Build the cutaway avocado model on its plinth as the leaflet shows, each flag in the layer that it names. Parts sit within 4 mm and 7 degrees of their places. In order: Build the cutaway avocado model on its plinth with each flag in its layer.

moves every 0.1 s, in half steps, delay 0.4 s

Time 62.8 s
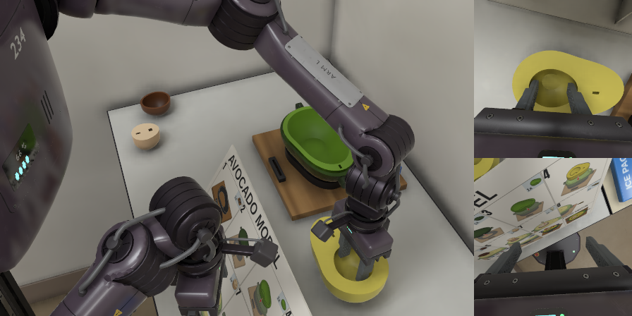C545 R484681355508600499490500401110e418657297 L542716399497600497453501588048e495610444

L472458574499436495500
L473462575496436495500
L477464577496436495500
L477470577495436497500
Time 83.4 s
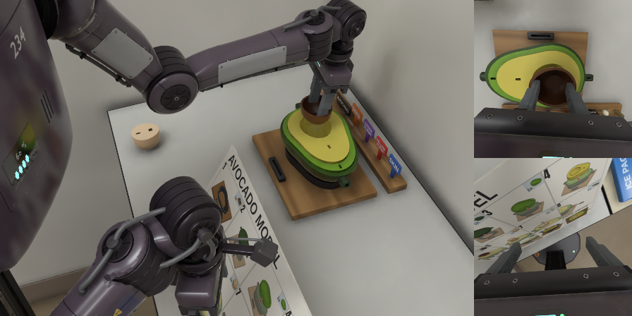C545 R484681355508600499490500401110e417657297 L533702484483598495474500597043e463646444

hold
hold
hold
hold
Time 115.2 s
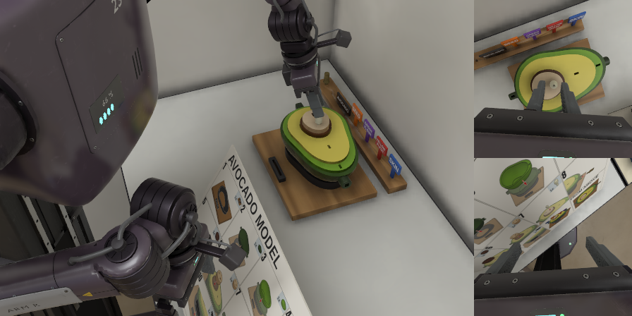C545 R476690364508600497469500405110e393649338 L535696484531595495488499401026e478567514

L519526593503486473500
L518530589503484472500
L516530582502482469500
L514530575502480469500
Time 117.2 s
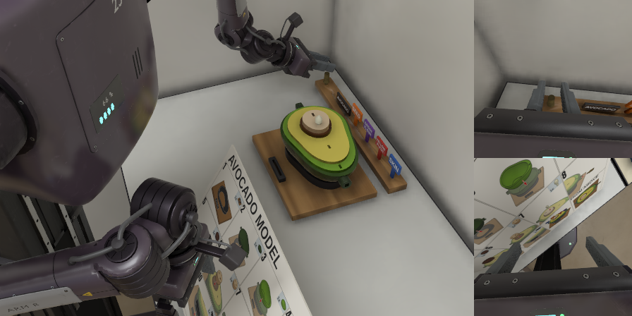C545 R476690364508600497469500405110e393649338 L548717547583547530534499406026e488612506

L499500502502486501500
L500504500502482501500
L498510499500480500500
L496522501500486500500
L498532499
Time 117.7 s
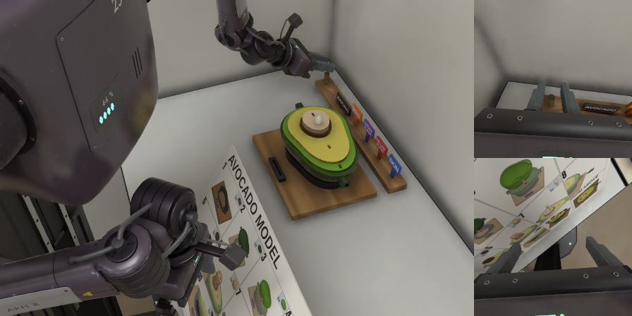C545 R476690364508600497469500405110e393649338 L548718547582547533538500407026e488611507

L498532499
L496524499500500500474
L496512499
L498504499
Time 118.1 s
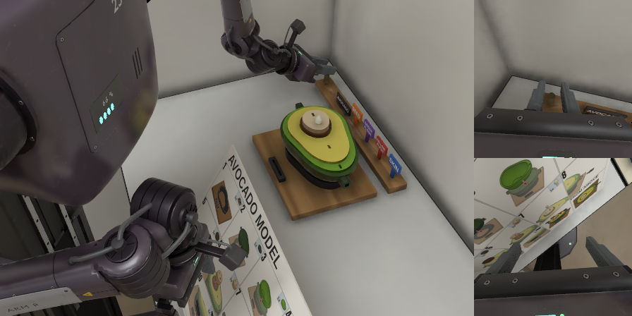C545 R476690364508600497469500405110e393649338 L549722547577547543548500412026e489615505

hold
L499500497
hold
hold
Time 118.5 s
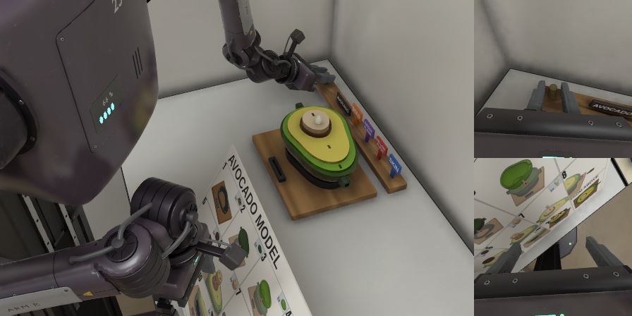C545 R476690364508600497469500405110e393649338 L549727548577547542548500412013e488619503

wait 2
L499492497
L497482497
L498474499
L499470497
L502460482502506505500
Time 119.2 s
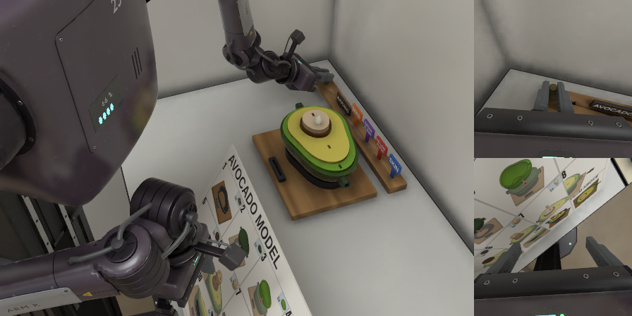C545 R475690364508600497469500405110e393649338 L548727547577547543548500412012e488618503

L504448463505512510500
L507438443508518513500
L510434423511524517500
L511436413515526518500
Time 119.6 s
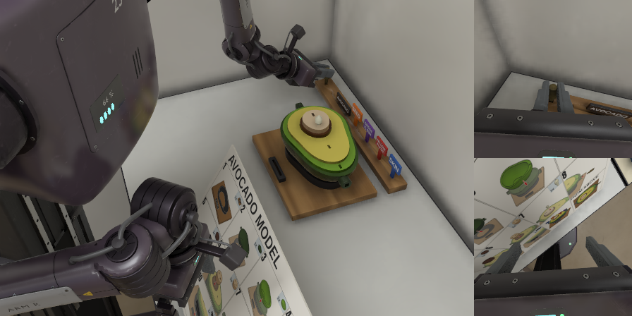C545 R476690364508600497469500405110e393649338 L549721547577547542548501412012e489611507

L510444408517526519500
L509452408519526519500
L509460408521526520500
L507468407521524518500
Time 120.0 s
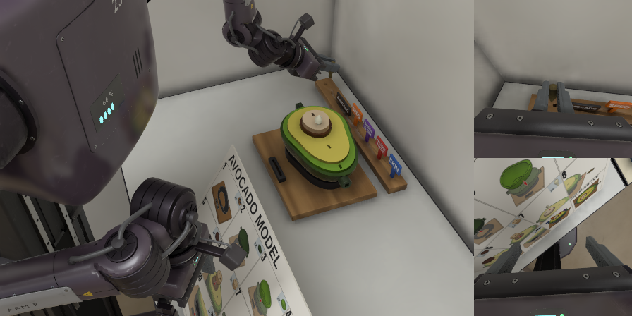C545 R476690364508600497469500405110e393649338 L551708533577554535534512407012e487593512

L507472407523522519500
L506478409525520519500
L504484408526520517500
L502492408526520517500
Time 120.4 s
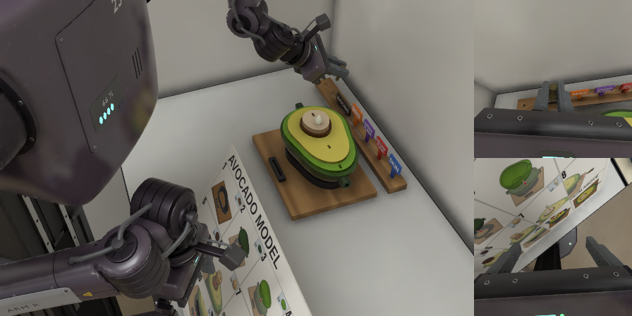C545 R476690364508600497469500405110e393649338 L553698513574560529512530405012e485583514

L502496408526520517500
L504500408526518515500
L502506410528516516500
L500512409530514517500e546560471
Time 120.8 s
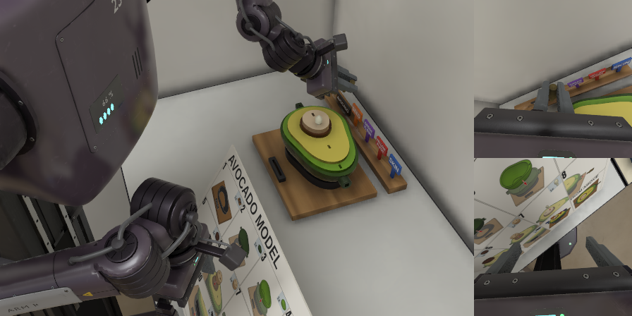C545 R476690364508600497469500405110e393649338 L554695490569566530489550414012e486585513

L499516411530514517500
L501518411530514517500
L494526413530512519500
L493532417530510517500
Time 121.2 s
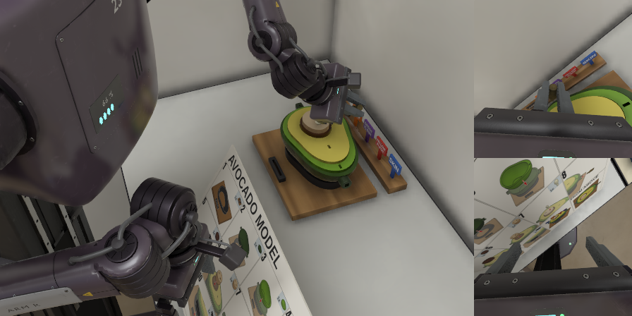C545 R476690364508600497469500405110e393649338 L555696472565567534474563427012e493596509

L491536421532508517500
L493540423532508517500
L489546427530506519500
L487548439530504519500
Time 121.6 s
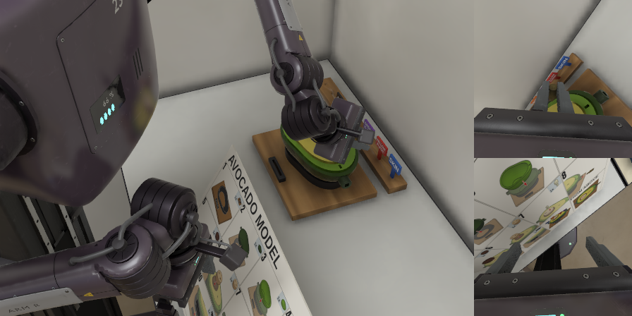C545 R476690364508600497469500405110e393649338 L555701453560567544458573446012e500616498

L485548452528504516500
L483538475521502512500
L485526495512500508500
L489514509507500504500
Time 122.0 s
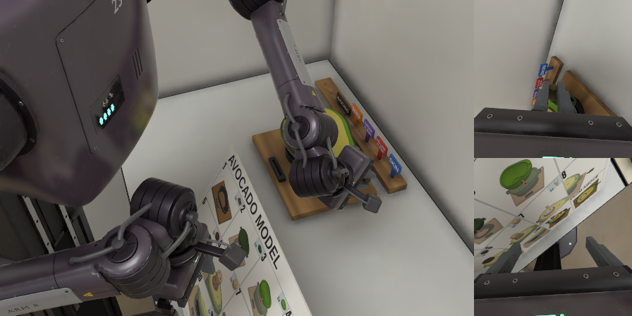C545 R476690364508600497469500405110e393649338 L554711437554563556445577467012e502635479

L492506512
L494502511
L496500505
L497498501
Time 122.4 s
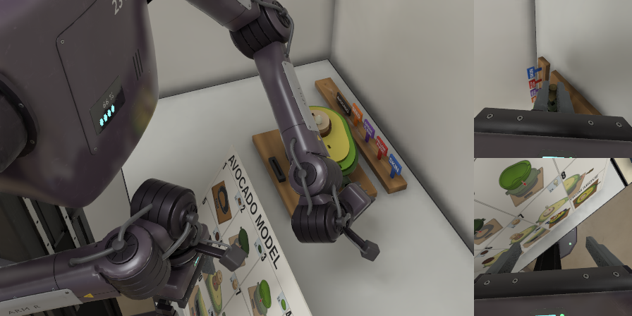C545 R476690364508600497469500405110e393649338 L551718433549558565438576478012e502640470

L497498501
hold
hold
hold
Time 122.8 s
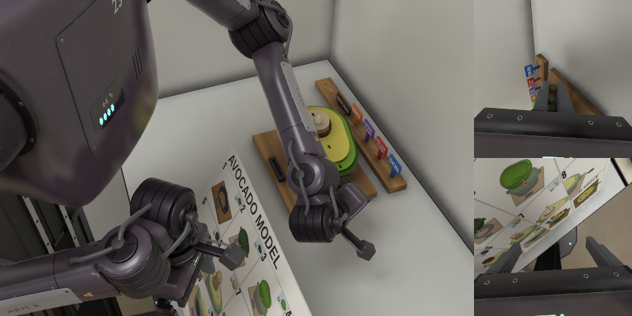C545 R476690364508600497469500405110e393649338 L550719435549558565438576479012e502639471

hold
L497498503
L495496509
L494498511
L496498511
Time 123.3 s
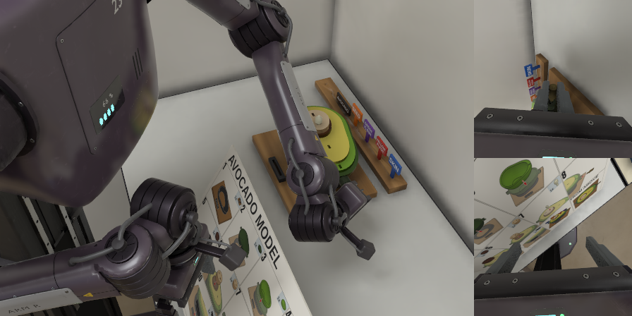C545 R476690364508600497469500405110e393649338 L550719435549558565438576479012e502639472

L497498509
L496498507
L496498505
L496498507
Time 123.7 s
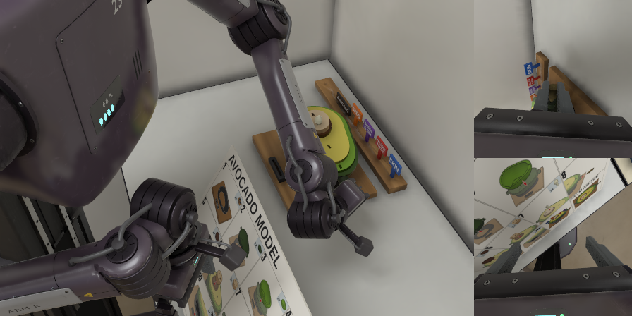C545 R476690364508600497469500405110e393649338 L550719437549558565438576479012e502639474

hold
L496500507502500501500
hold
hold
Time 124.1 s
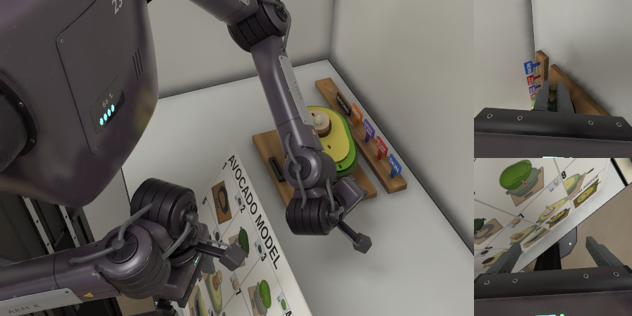C545 R476690364508600497469500405110e393649338 L549719438549558565438576479012e502638475

L500500500
L503500492
L504498489
L502498488
L501498492
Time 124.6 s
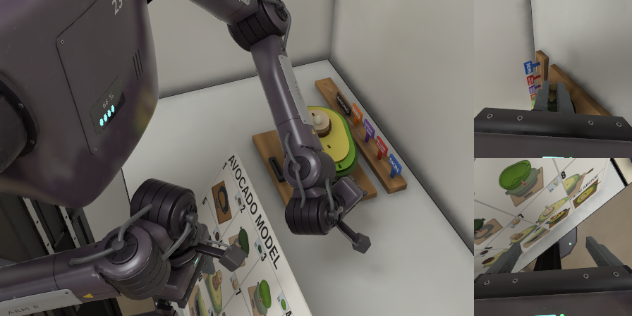C545 R476690364508600497469500405110e393649338 L549719438549558565438576479012e502638474

L499498496
L499498497
hold
hold
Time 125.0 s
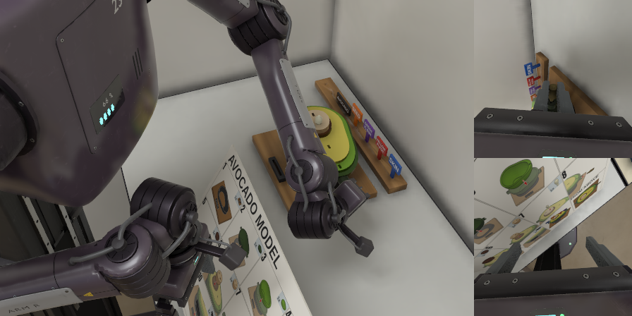C545 R476690364508600497469500405110e393649338 L550719436549558565438576479012e502639473

L498498499
hold
L497498501
L497500508
L496500511
L496500511
L495500509
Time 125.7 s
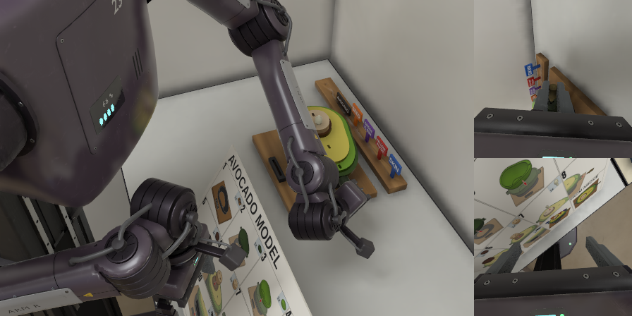C545 R476690364508600497469500405110e393649338 L550719436549558565438576479012e502639472

L496498507
L496498505
hold
hold
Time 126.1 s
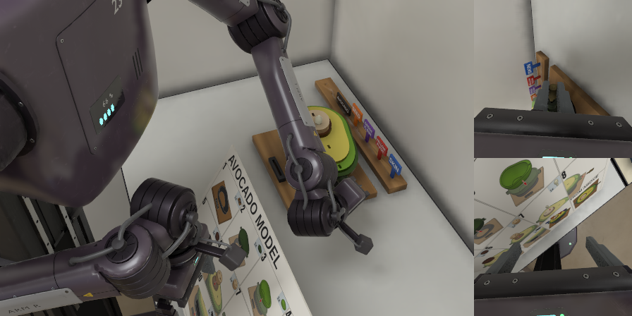C545 R476690364508600497469500405110e393649338 L550719438549558565438576479012e502638474

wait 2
L496498507
L494498513
L493498514
L494498513
